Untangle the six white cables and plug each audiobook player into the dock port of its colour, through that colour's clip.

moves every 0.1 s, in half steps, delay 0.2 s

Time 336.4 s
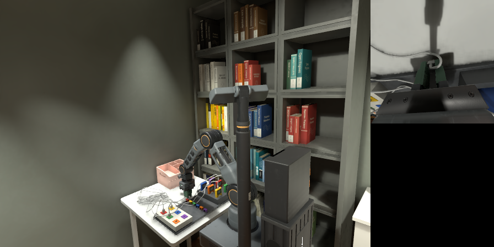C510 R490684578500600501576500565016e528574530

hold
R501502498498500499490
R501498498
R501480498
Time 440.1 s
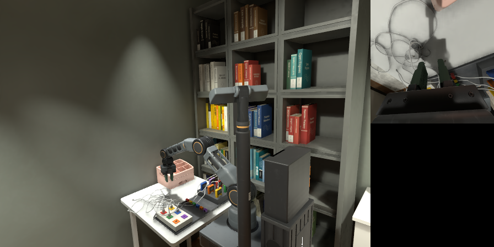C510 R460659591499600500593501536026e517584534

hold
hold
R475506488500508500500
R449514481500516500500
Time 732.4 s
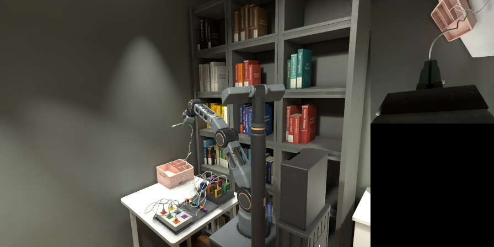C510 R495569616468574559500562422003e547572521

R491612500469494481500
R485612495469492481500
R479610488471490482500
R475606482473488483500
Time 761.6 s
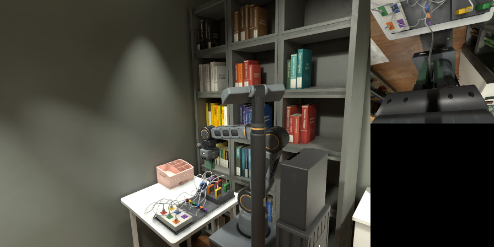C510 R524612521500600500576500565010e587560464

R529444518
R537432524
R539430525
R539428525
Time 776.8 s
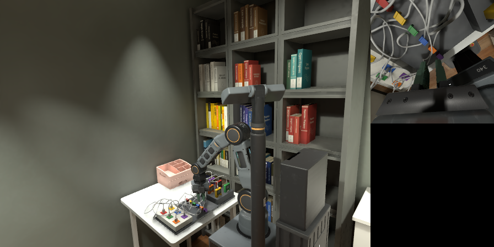C510 R509667535500600500600500509017e554559493

hold
R500500500
hold
hold
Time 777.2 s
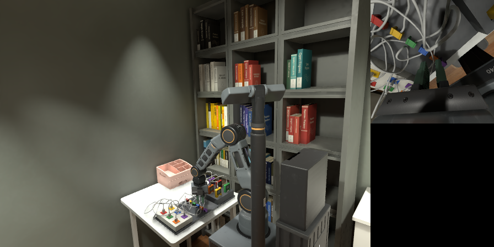C510 R509671538500600500600500498017e551561497

R500514504500498500496
R502528510500496500500
R504532511500496500500
R503528508500496500500
R503522503
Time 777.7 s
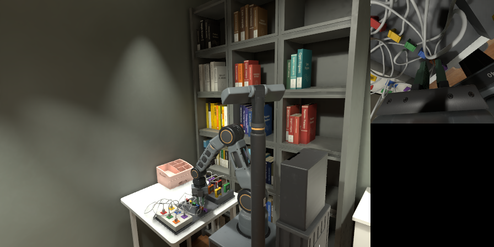C510 R509675540500600500600500500016e549562499

R499518502
R500510500
hold
hold
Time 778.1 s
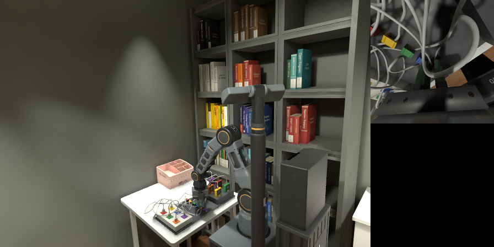C510 R509680540501600500600499501013e547563503

hold
R500502500
hold
hold
R500502500500500500495
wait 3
R502502501500500500497
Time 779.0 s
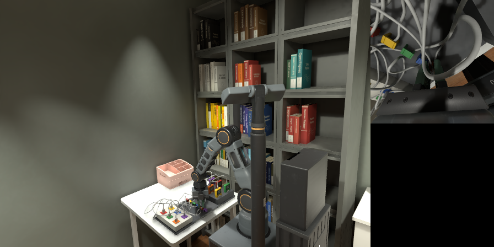C510 R509680540500600500600500501010e546563503

hold
hold
hold
R502502501500500500497
hold
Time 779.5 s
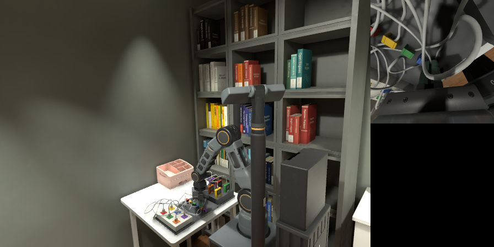C510 R509680540500600500600500501003e546563503

hold
R500492500500500500504
R500482500
R498484499
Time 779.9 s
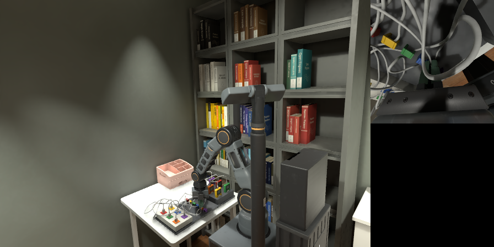C510 R509679540500600500600500501002e547563503

hold
hold
hold
hold
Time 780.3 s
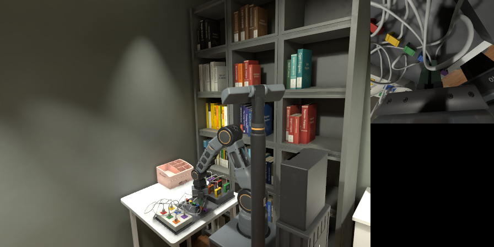C510 R509677540500600500600500501003e548563501

hold
R517494492503514499500
R531488486503532499500
R540486481505554498500
R538492480506568496500
R538496480508576497500
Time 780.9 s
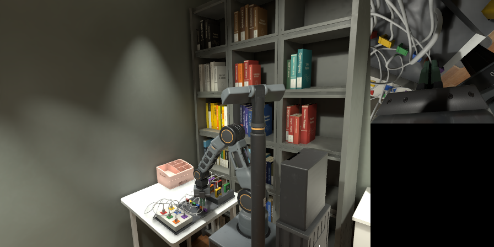C510 R513676538500600501599500486003e550561499

R537500477505572498500
R534508478500542500500
R526516481497512503500
R516512490497498503500
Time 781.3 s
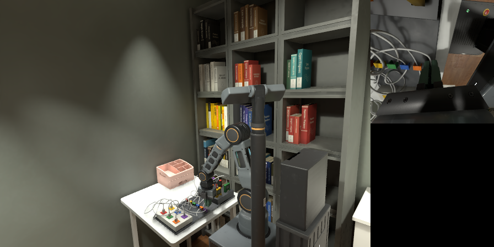C510 R521675534503600505580500440003e555559494

hold
hold
hold
R500502504501508498500
R498504508503514497500
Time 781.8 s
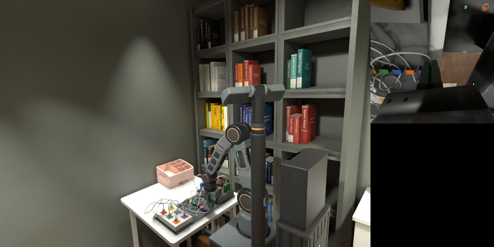C510 R524677532502600503580500440003e557559494

R499504513503518497500
R499504511503516497500
R501512507
R499518502
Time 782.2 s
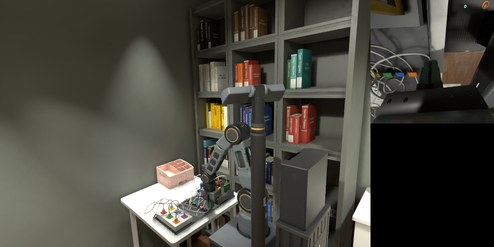C510 R524678534504600504575500433003e555559495

R498522499500502500500
R499522497
R499518497500502500500
R499514497500504500500
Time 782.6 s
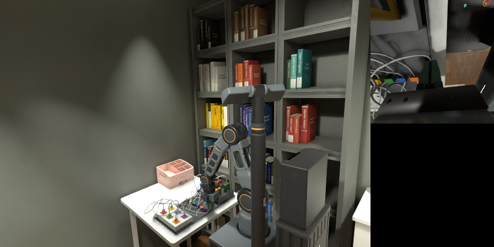C510 R523682534505600505571500430003e552561498

R499508497
hold
hold
R500500500
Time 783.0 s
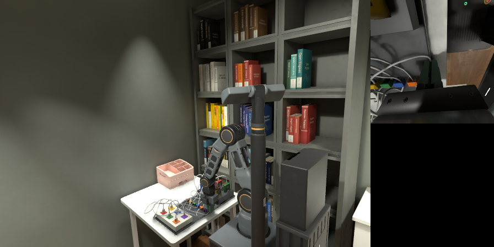C510 R523684534505600505570500428003e550561500

hold
R500502500
hold
R500502500
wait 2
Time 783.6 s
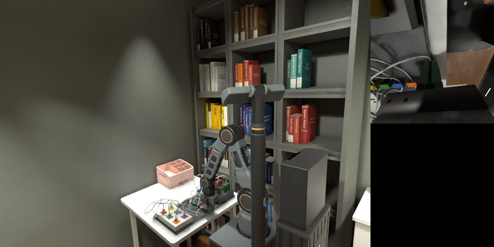C510 R523684534505600505570500428003e550562500

R498500504
R496498505500502500500
R495498506
R494498508500504500500
R493500510
R494500508500504500500
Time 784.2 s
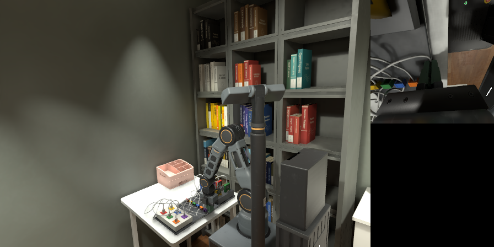C510 R523684534505600504569500428003e550562500

hold
R499500502
hold
hold
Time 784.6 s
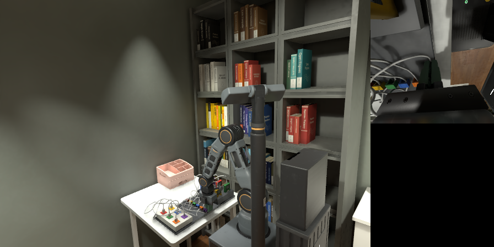C510 R522684536505600504568500426003e549562501

R498500504500502500500
R495500506
R494500508500502500500
R495500506
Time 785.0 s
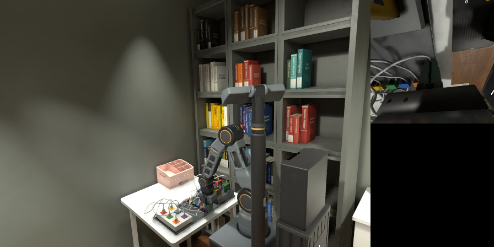C510 R521684536505600504567500426003e549562501

R497500505
hold
hold
hold
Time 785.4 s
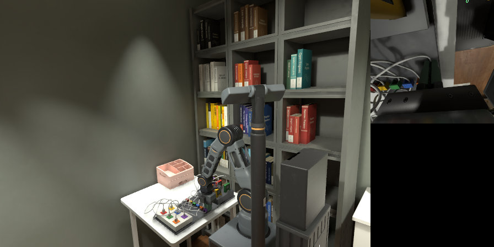C510 R520684538505600504567500425003e549563502

R500500500500502500514
hold
hold
hold
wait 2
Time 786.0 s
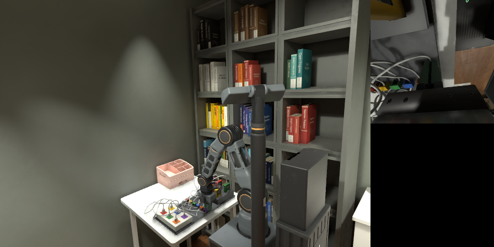C510 R520684538505600504566500425003e549563502

hold
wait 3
R500482500
R500464500
R501452498
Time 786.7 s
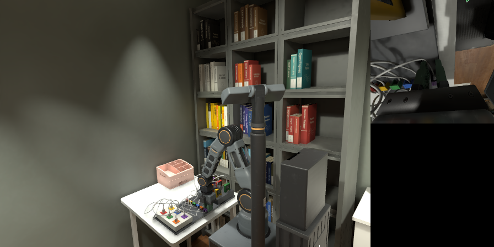C510 R520684538505600504566500425017e548563502

R500448496
R500440491
R499434488
R499430488
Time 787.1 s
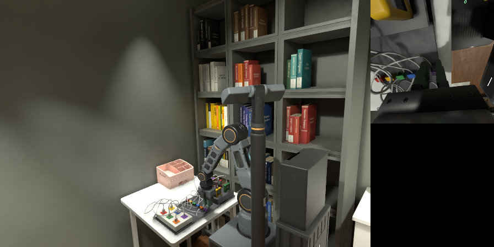C510 R520675537505600504566500425017e554560496

R499434488
R500458491
hold
hold
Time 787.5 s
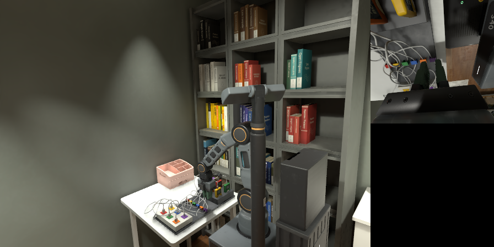C510 R520661535505600504566500425017e563557486

hold
hold
R491460496499486502540
R479420493499472502540
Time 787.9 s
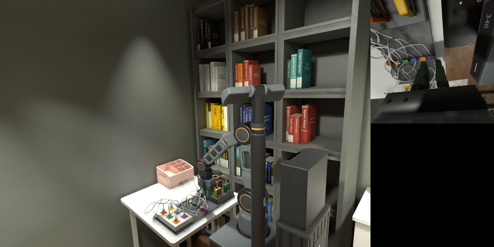C510 R520659534505600504566500425017e564557485

R470402488498466504540
R459414488497466503540
R440432487495466502540
R423448486495464502534
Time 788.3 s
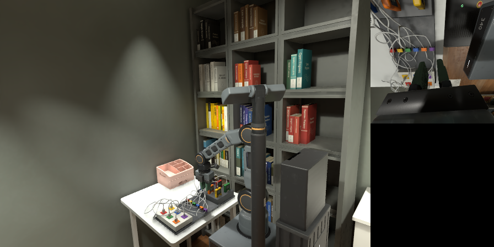C510 R517646533503600504577500436027e570557479

R417464488495466502500
R424470489495470502500
R448482493497480501500
R473492496
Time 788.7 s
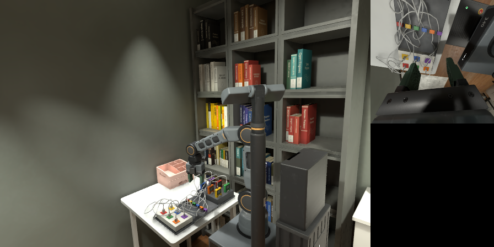C510 R502634530501600501590500457063e567557482

R492496498
hold
hold
hold
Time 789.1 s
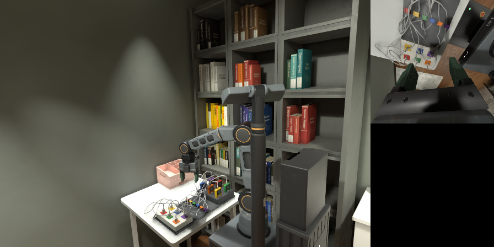C510 R495632529501600500594500465070e563557484

R500500500
hold
hold
hold
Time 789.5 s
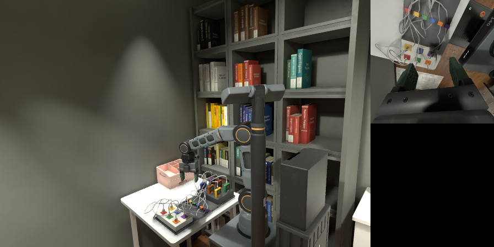C510 R495632529500600500594500465070e563557484

hold
hold
hold
hold
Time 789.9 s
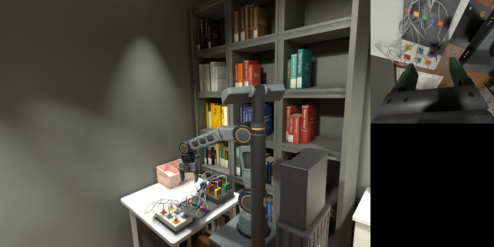C510 R495632529500600500594500465070e563557484

done
